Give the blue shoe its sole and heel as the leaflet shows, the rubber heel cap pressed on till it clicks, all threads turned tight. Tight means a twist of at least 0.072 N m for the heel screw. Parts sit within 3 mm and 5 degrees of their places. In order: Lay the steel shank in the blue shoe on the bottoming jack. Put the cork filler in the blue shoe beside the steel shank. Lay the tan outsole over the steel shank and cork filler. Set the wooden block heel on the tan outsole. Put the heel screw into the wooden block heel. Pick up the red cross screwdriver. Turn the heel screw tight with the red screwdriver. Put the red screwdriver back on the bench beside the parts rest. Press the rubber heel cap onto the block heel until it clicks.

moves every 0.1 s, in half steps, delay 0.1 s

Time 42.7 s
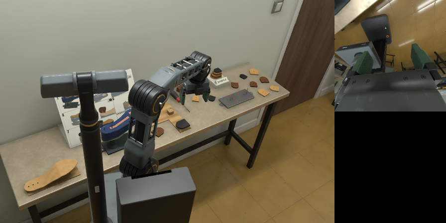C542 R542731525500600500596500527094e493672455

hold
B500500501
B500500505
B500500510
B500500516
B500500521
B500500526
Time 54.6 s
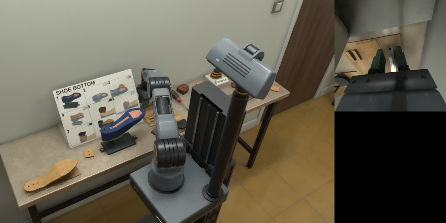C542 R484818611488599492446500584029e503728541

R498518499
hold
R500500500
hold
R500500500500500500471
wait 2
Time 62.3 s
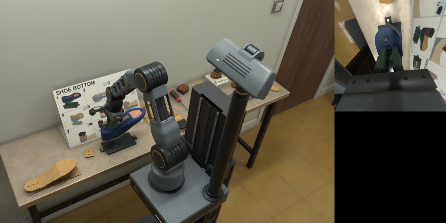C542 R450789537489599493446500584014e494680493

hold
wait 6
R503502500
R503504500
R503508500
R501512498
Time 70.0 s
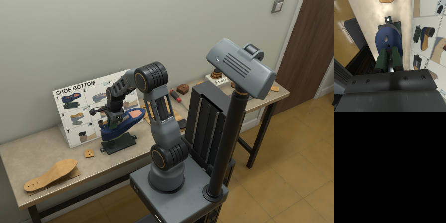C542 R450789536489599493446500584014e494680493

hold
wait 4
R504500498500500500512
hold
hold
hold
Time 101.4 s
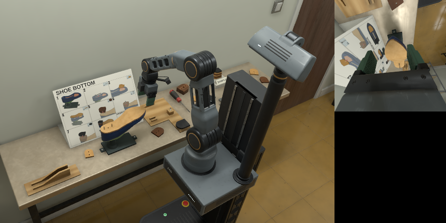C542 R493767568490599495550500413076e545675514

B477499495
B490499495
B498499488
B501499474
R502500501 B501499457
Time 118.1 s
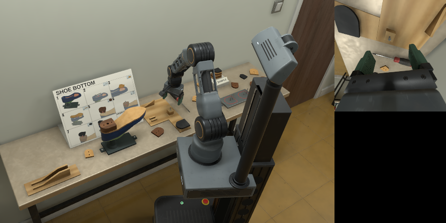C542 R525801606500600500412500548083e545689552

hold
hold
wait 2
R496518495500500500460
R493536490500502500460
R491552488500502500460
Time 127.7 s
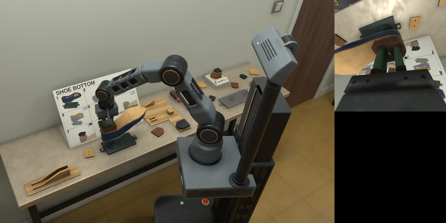C542 R446782534501600499410500457021e516687517

R514450518500516500500
R530434540500532500500
R552444570500546500500
R569468594501554498500
R578494605501560498500
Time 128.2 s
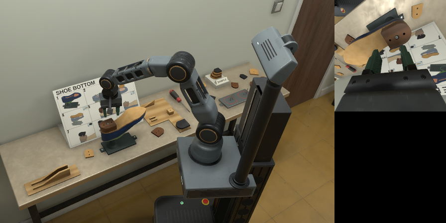C542 R451770542500600499403500475050e524682518

R581506608503566500500
R581516608503576500500
R581522608503582500500
R580528606501588498500
R579532604501594498500
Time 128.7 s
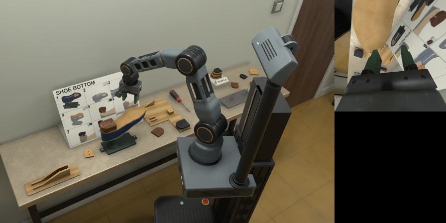C542 R474772572500600500410500544050e534680528

R578532602502596497500
R576534601502598497500
R574536600502598497500
R573538602502598497500
R575542603502594497500
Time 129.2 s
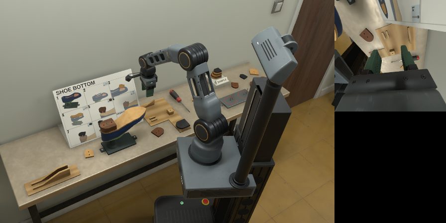C542 R494781598503600499476501597050e536685542

R576544604501592498500
R578546602501586498500
R576548601501580498500
R574552600500572497500
R574556600500566497500
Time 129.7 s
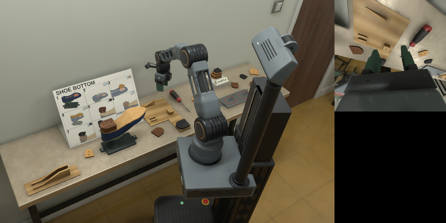C542 R512791621503600497544501590050e539695557

R570564596501560498500
R563568586501552498500
R544564561501538498500
R524554534501522498500
R507534513503510500500
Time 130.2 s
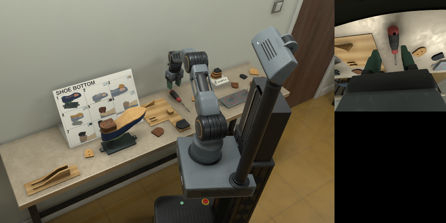C542 R528806643503600495582501558050e545714574

hold
hold
R498500499500500500500
hold
R500500500
hold
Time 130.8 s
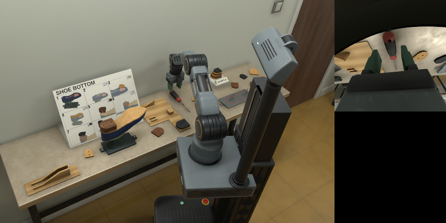C542 R529810645503600496584500554050e545718575

hold
R500526500
R501550498
R501562498
R500554500
R500536500
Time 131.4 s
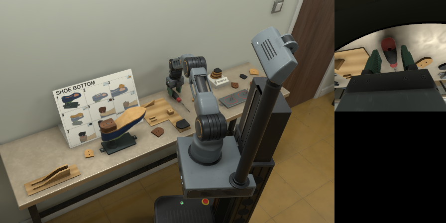C542 R530820645503600495584500554050e544722577

hold
hold
hold
hold
R498504499
R498508499
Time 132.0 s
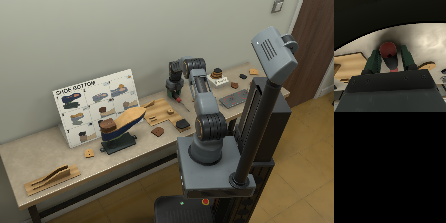C542 R530823645503600496584500554050e544725578

R500512500
R500512503
R500512500
R500500500
hold
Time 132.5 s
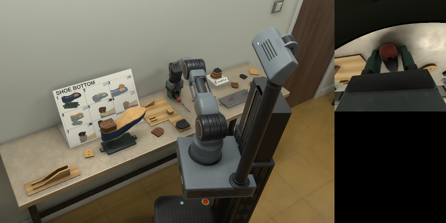C542 R529825645502600496584500554050e544727579

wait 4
R500500500500500500460
R500500500500500500460
R500500500500500500460
hold
hold
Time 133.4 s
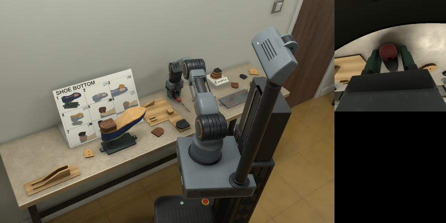C542 R529825645503600495584500554044e544726579

R500500500500500500460
R500500500500500500465
hold
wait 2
R500470500
R501438498502496501500
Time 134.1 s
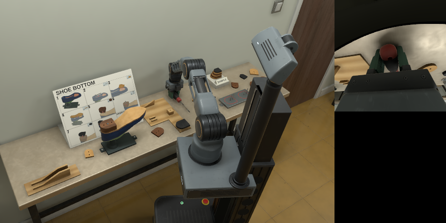C542 R529825645503600495584500554033e544725578

R507406490505478504500
R516392479511456509500
R519392475523444523500
R521402473531442539500
R517422478532450550500
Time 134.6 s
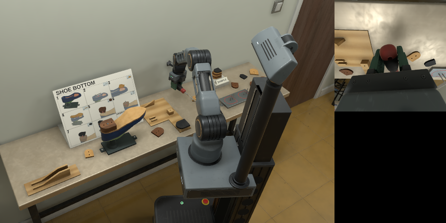C542 R532803642494600505567500574033e549706569

R514434485533460556500
R511442489533468563500
R512442491534472571500
R512440494532476580500
R516436499531478584500
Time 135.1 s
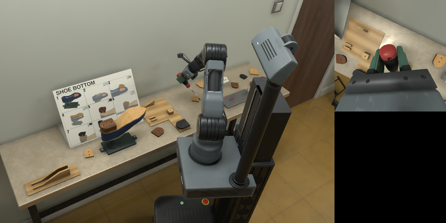C542 R536784637437574524536501593033e566693560

R519444505528482585500
R526462512524486581500
R526488515520490579500
R519520512519492580500
R510542507517494573500
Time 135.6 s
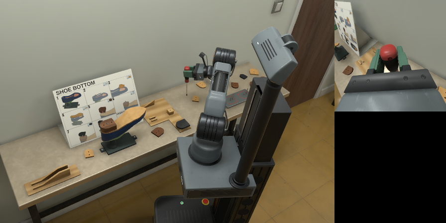C542 R541774639403508524524500597033e577711572

R505550504510496553500
R506542499
R508532496500500497500
R512524497495500476500
R512522497490500457500
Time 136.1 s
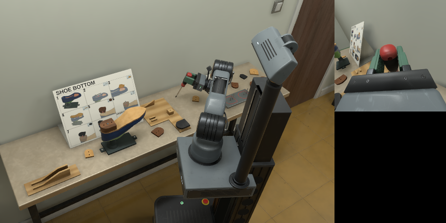C542 R543784640404480521522500598034e579725578

R511522499487500442500
R508520499486500436500
R510514497486500436500
R511514496486500436500
R510514497486500433500
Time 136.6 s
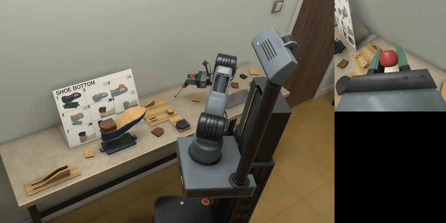C542 R546787639405524521521500598031e579713573

R510512497486500436500
R510512497486502436500
R511510499486502436500
R511510499488500440500
R508506499489500449500
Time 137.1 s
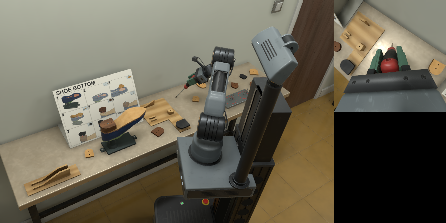C542 R549790638432572515522500598031e572700566

R508506499492500458500
R506504499495500471500
R504504498496500482500
R501502498
R500494500
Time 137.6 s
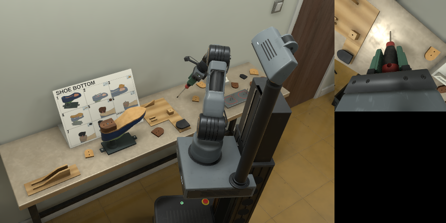C542 R550791638457590510522500598032e566697563

R501482498
R500476500
R498484499500500500500
hold
hold
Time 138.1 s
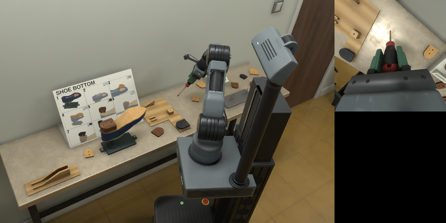C542 R551787638458590509522500598032e566695562

hold
hold
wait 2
R495478494498494499500
R487454485500484497500
R468430466501474496500
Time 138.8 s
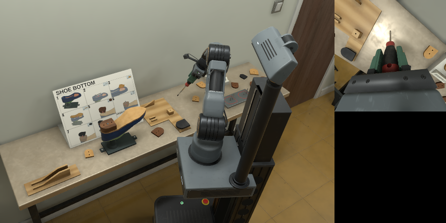C542 R550784637458591508519500598032e566695561

R449418445499464494500
R435416430500458493500
R430420424500452493500
R428426420499446492500
R424430419500442490500
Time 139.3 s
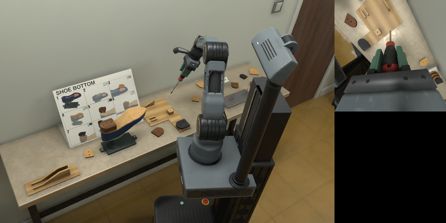C542 R535764622463593495483499599032e560684548

R421436416503436490500
R420440414505432491500
R422444415506428492500
R420446414507424490500
R419450412509420492500
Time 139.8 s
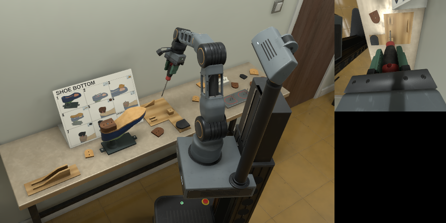C542 R515748601480596482431499572032e553677533

R417454414510418493500
R417458414511416496500
R415462414512418497500
R413466413513420500500
R410470413512424501500
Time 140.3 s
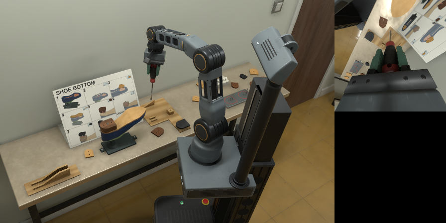C542 R494737578499599485400500507032e549674522

R410474413510428503500
R409478412509432505500
R407484411509438505500
R407492411506442505500
R406500413505448506500
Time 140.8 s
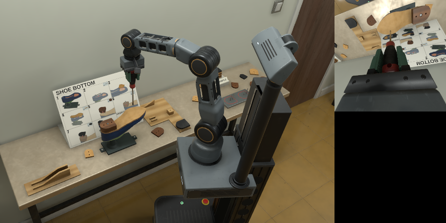C542 R470732555503600495414500448032e544674517

R406506413505452506500
R412522417505456506500
R423536426504462505500
R448544453502476504500
R474544478500486503500
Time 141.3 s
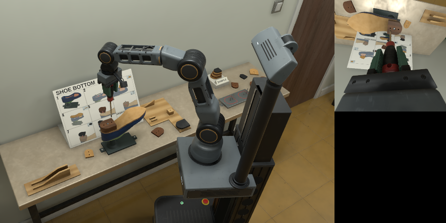C542 R449737535500600500441500419032e532678514

R494530495
hold
R500500500
hold
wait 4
R499504502
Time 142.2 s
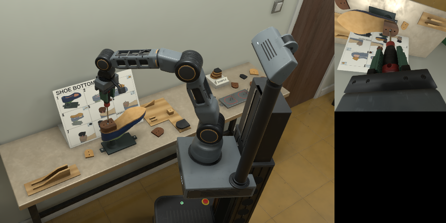C542 R447742533499600500444499417032e530679513

R499508502
R499510502
R499510502
R500512500
R500512500500508500500
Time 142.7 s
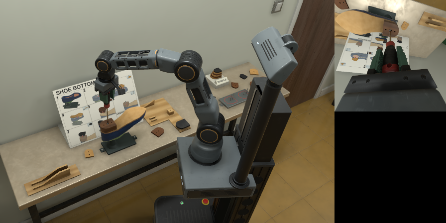C542 R447744533499600500444499417032e529679514

R500508497500548500500
R497508498500594500500
R495508496500618500500
R494508498500622500500
R494508498500622500500
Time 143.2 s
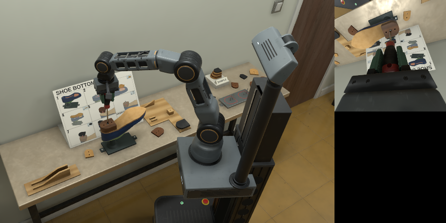C542 R446744533499600502402499479032e529679513

R493508500500624500500
R494506501499624502500
R494506501499622502500
R495506504499622502500
R495506504500618500500
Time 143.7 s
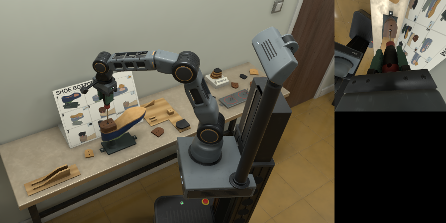C542 R445745533501600502428499570032e527680514

R496506502500592500500
R498506503500562500500
R499506502500544500500
R499506502500540500500
R499506502500540500500
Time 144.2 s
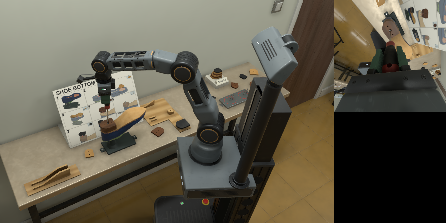C542 R444745533502600501490499599032e526681514

R499506502500546500500
R499506504500574500500
R499506504500604500500
R501506506499620502500
R502506504500622500500
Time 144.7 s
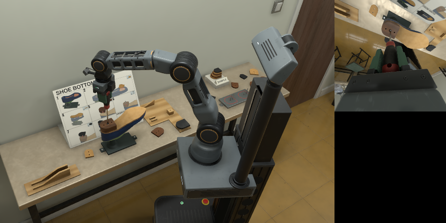C542 R445745534502600499559499581032e525681515

R502506504500622500500
R503506502500622500500
R506506502500624500500
R504506501500624500500
R503506500500624500500
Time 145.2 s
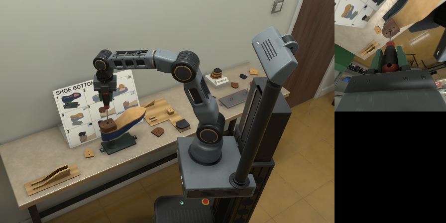C542 R446745535500600498599499485032e527680515

R504508498500622500500
R504508498500622500500
R502508497500622500500
R501508496500624500500
R501508496500616500500
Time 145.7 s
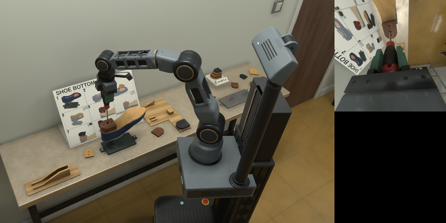C542 R447745535499600498543499410032e528680514

R501508496500574500500
R501508498500530500500
R500508500
hold
R497506500
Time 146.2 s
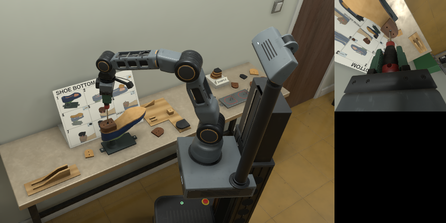C542 R447745534498600499500499400032e529679514

R498498499
R500492500500492500500
R499490502500452500500
R499492504500406500500
R496498505500382500500
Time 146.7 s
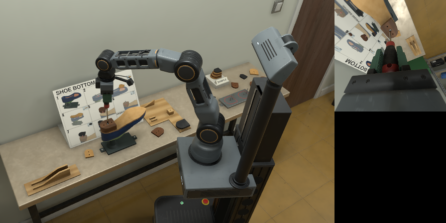C542 R447743534498600499522499402032e529679514

R496500505500378500500
R496500502500380500500
R496500502500380500500
R497500500500378500500
R496500499500378500500
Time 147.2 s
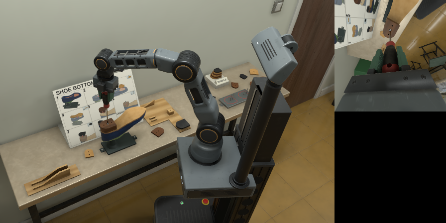C542 R446743535500600498596499474032e528680515

R494498498500378500500
R494500498500378500500
R497500498501378498500
R498500496502378501500
R498498496500378500500
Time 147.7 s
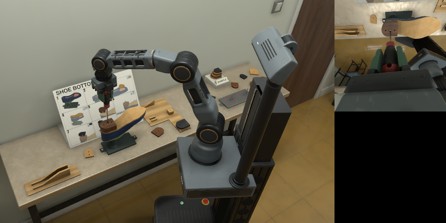C542 R444743534502600499559499581032e526681515

R501498496500378500500
R501500496500378500500
R501500496500378500500
R501500496501378498500
R502500497500378500500
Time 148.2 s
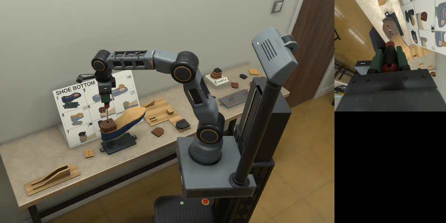C542 R445743533502600501455500590032e526681514

R505500496500378500500
R504498498502378501500
R504498498502376501500
R506500499500384500500
R504508501500426500500
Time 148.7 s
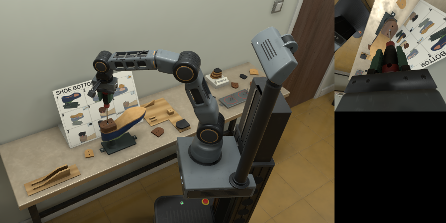C542 R446743533499600502400499503032e528679513

R500514500500472500500
R500512500
R498508499500500500500
hold
hold
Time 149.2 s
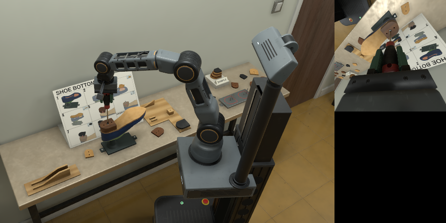C542 R446745533499600502401499490032e528679513

R497506500500550500500
R494506501500598500500
R494506501500622500500
R494506501499624502500
R495506504499624502500
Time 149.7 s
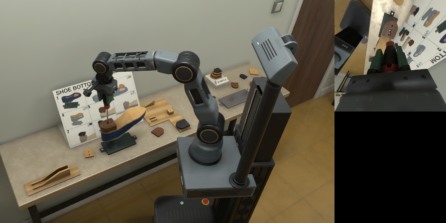C542 R445745533501600502415499552032e527680513

R495506504499624502500
R496506505500624500500
R496506505500624500500
R498506506499624502500
R501506506499624502500
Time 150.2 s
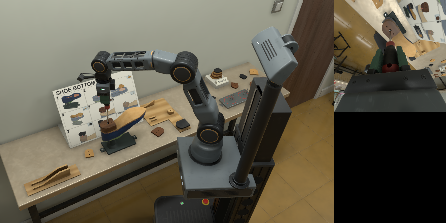C542 R444745534502600500507499600032e525681514

R501506506499624502500
R501506506500626500500
R502506504500626500500
R503506502500624500500
R503506502500624500500
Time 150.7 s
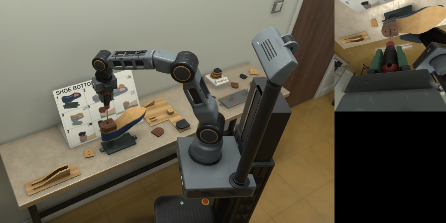C542 R445745535501600498592499539032e526681515

R504506501500624500500
R504506501500624500500
R504506498500624500500
R504506498500626500500
R502506497500626500500
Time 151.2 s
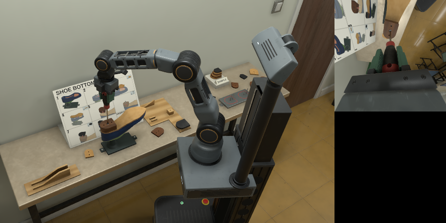C542 R446745535499600498570499428032e528680515

R502506497500624500500
R501506496500616500500
R500506497500576500500
R500506500500532500500
hold
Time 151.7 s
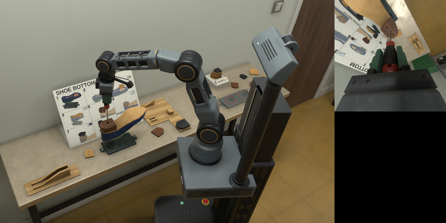C542 R447745534498600499501499400032e529679514

hold
R500498500
R500492500500492500500
R499490502500452500500
R498494503500408500500
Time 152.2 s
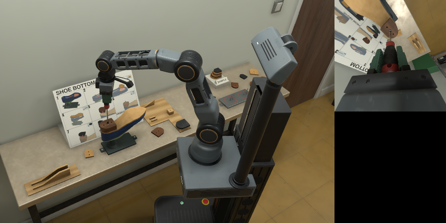C542 R447744534498600499513499401032e529679514

R496500505501384498500
R496500505501378498500
R498498503500378500500
R496498502500378500500
R494500501500378500500
